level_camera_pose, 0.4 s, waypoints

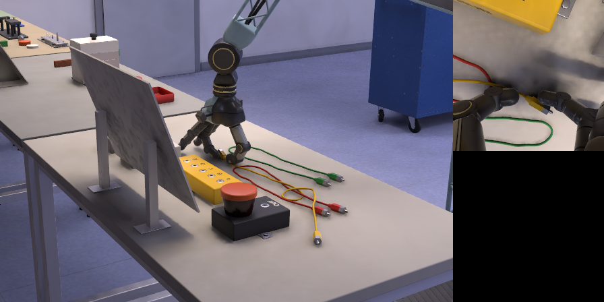R -8 641 1797, -2 100 2, -74 -3 67, 28, tips 0 -26 157, 30 125 157, 0 25 160, -30 122 159. Camera 647, 0 33 95, 100 0 0
R498660699498600502426497567028t500500500i500500500m500500500r500500500

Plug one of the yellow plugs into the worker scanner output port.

R498662699497600502426497567028t500500501m500501500r500503498
